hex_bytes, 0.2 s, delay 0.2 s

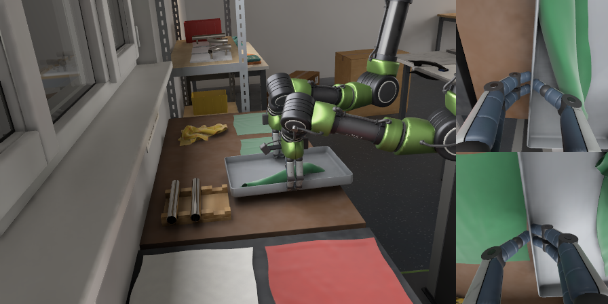R 124 515 1181, 0 100 0, 7 0 -100, 0, tips 0 -9 144, 12 5 146, -12 6 146. L 138 516 966, 0 100 1, -6 -1 100, 0, tips 0 7 144, 12 -8 147, -12 -7 146. Base. Camera 1370, -3 39 92, 100 7 0

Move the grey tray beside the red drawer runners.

800800800800800800FFF800800800800800800800800800800800800800800800FEF800800800800800800800800800800838800
